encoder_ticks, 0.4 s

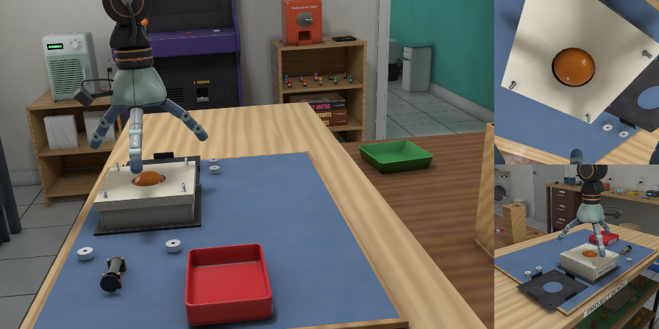R joints -6 20 105 -5 46 -81, 454 39 106, 0 -4 -100, 0 100 -4, 142, tips 0 -109 127, 95 54 130, -94 55 129. Torso joints 256. Base. Camera 583 -799 388, 4 94 -35, 100 -7 -6
1979,2274,3248,1996,2575,1128,142,0,-109,127,95,54,130,-94,55,129,256,0,0,2048

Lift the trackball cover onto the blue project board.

1980,2295,3256,1994,2546,1130,142,0,-109,128,96,55,129,-96,55,128,256,0,0,2048
